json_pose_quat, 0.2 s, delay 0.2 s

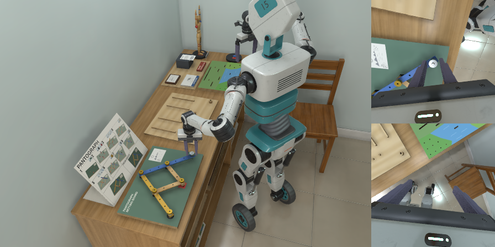R 417 -142 331, 0 0 -100, 0 -100 0, 128. L 130 484 75, 0 0 -100, -57 -82 0, 39. Base. Camera -914 1074 1344, 66 -36 -66, -54 -84 -8
{"right": {"position": [0.417, -0.142, 0.331], "rotation": [0.000, -1.000, 0.000, 0.000], "gripper": 0.128}, "left": {"position": [0.130, 0.484, 0.075], "rotation": [0.000, -0.954, 0.300, 0.000], "gripper": 0.039}, "base": [0.000, 0.000, 0.000]}

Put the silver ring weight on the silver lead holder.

{"left": {"position": [0.130, 0.484, 0.080]}}
